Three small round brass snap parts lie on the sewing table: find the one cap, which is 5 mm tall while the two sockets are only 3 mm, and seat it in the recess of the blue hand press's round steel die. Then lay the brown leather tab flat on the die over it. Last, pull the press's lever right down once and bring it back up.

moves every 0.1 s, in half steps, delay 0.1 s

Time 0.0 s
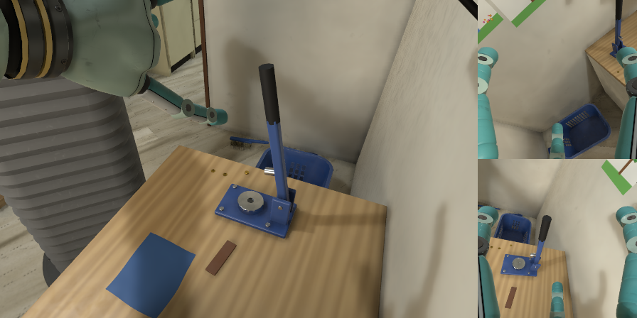C541 R488530330559531575578503437142t500418647i571541647m429541647e390490307 L468512477578533447442506419142t500582647i571459647m429459647e404520570

R496496502 L496498502
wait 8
R498498502t500501500i499500500m501500500
R498506506498502500500t500509500i492496500m508496500
R496516512494504500500t500512500i490494500m510494500
R496532520490506502500t500511500i491494500m509494500
R494544526486508504500t500507499i491495499m509495499
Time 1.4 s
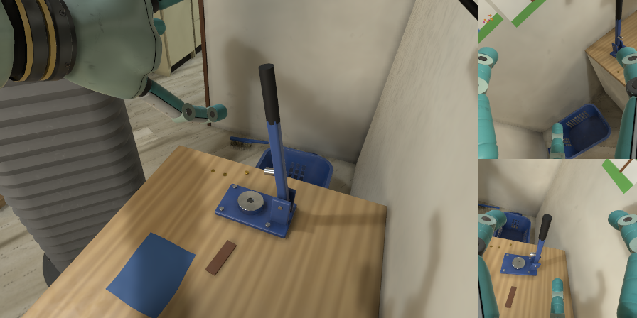C541 R489532331560532573577502436127t500429647i562536647m438536647e390490308 L468512477578533447442506419142t500582647i571459647m429459647e404520570

R496558534482510506500t500506500i491495500m509495500
R496568540480512506500t500505500i491495500m509495500
R496576544478512506500t500506500i490494500m510494500
R496580544476514506500t500507500i490494500m510494500
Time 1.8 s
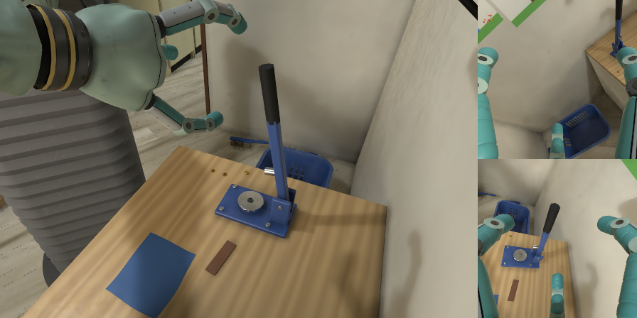C541 R489541336562540567574498433105t500437647i551530647m449530647e389488308 L468512477578533447442506419142t500582647i571459647m429459647e404520570

R496582544476514506500t500508500i490494500m510494500
R496582544476514506500t500508500i490494497m510494497e512510494
R496582542478514506500t500508500i490494493m510494493
R498582540478514504500t500508500i490494489m510494489
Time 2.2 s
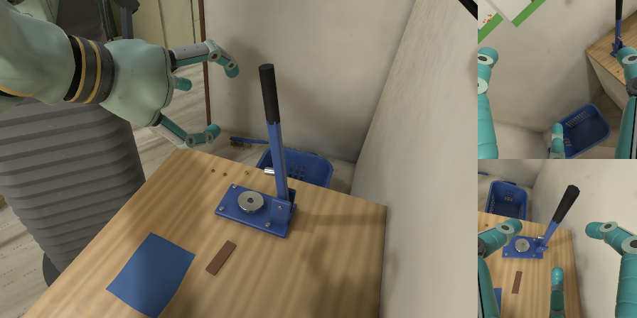C541 R489553341565549558570492429082t500445647i540523646m460523646e390487309 L468512477578533447442506419142t500582647i571459647m429459647e404520570

R500584540480514504500t500509499i489494489m511494489
R500584538480512506500t500512493i490494493m510494493
R502586538482512506500t500512490i491495497m509495497
R502584538480512506500t500512488
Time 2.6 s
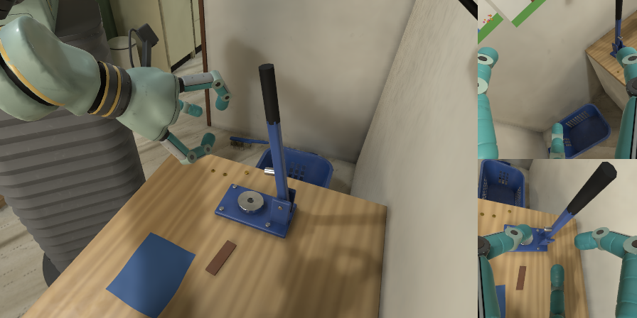C541 R489568347568557546564485425049t500460642i525514633m475514633e393492306 L468512477578533447442506419142t500582647i571459647m429459647e404520570

R504586538482512504500t500511492i495497499m505497499
R506584538482510504500t500508496
R508584540482510506500t500506499e560582482
R510582542482510508500t500505500
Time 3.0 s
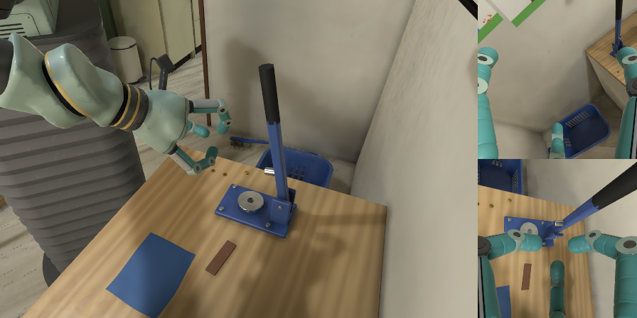C541 R490582353569563537560480422031t500473633i519511633m481511633e400501303 L468512477578533447442506419142t500582647i571459647m429459647e404520570

R512582544480508510500t500499501
R512580548480506512500t500503500
R516576552482506514500
R518572556482504516500
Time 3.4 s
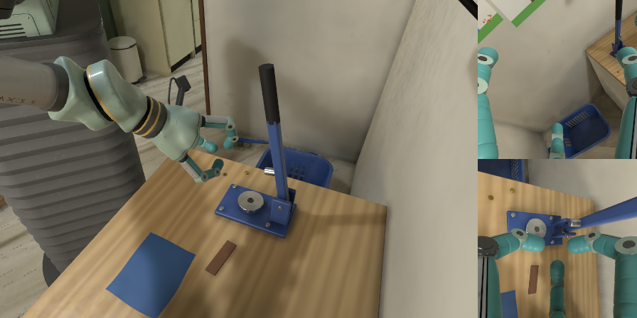C541 R493595359567569527558475422029t500476633i519511632m481511632e411513301 L468512477578533447442506419142t500582647i571459647m429459647e404520570

R520568560484504520500
R520564564484502522500
R520560570484502526500
R520556574484500528500
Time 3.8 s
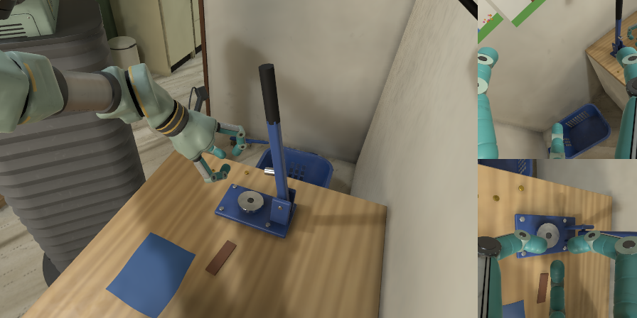C541 R496605367561577521559475423027t500478633i519511632m481511632e426524304 L468512477578533447442506419142t500582647i571459647m429459647e404520570

R520552578484498530500
R522548580484498532500
R522544580486498534500
R520540580486496534500
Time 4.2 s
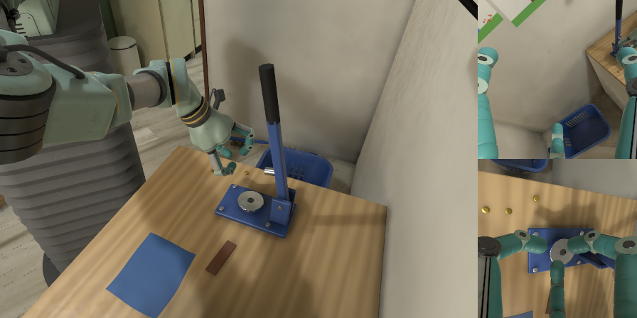C541 R499615379546588513563478425027t500478633i519511632m481511632e441537311 L468512477578533447442506419142t500582647i571459647m429459647e404520570

R518538574488496532500
R516534566490496528500
R514536552492498522500
R512536536494500516500
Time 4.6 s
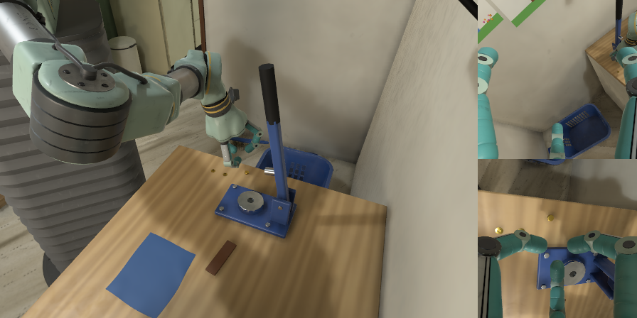C541 R502621389532594509567484428027t500478633i519511632m481511632e454547322 L469512477578533447442506419142t500582647i571459647m429459647e404520570

R510536522
R508534512
R506530506
R504524504
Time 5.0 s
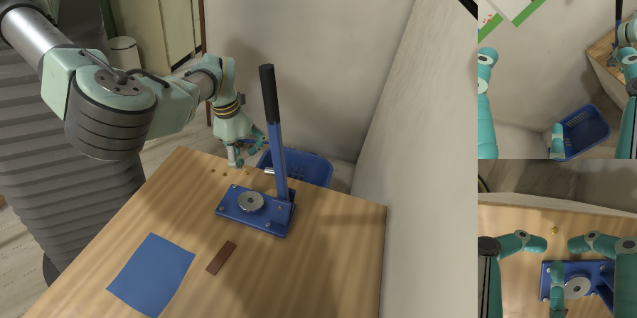C541 R504628394525597506568487428027t500478633i519511632m481511632e459552329 L468512477578533447442506419142t500582647i571459647m429459647e404520570

R502514502
hold
hold
hold
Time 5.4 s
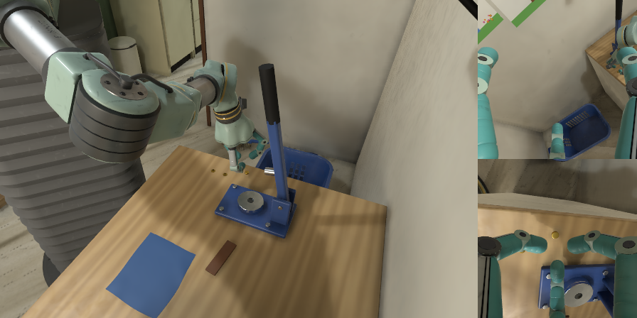C541 R505631394525597506568487428027t500478633i519511632m481511632e459554330 L468512477578533447442506419142t500582647i571459647m429459647e404520570

hold
hold
hold
R496494500
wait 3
R498496502
hold
hold
R502512502
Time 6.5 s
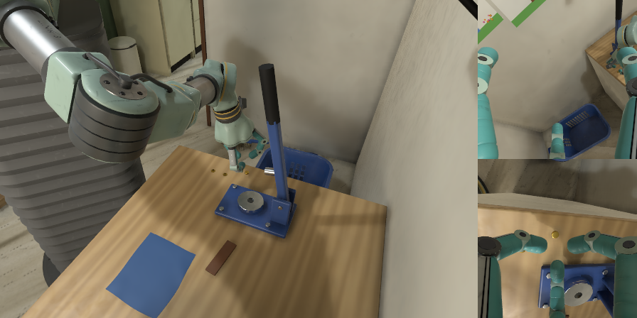C541 R504630394525597506568487428027t500478633i519511632m481511632e459554330 L468512477578533447442506419142t500582647i571459647m429459647e404520570

R506528502
R508540502
R510542502
R508536502
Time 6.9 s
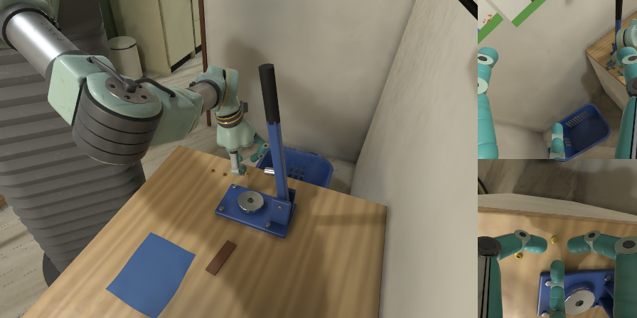C541 R506635394525597506568487428027t500478633i519511632m481511632e460555331 L468512477578533447442506419142t500582647i571459647m429459647e404520570

R506530502
R502524502
R500522500
R500514502
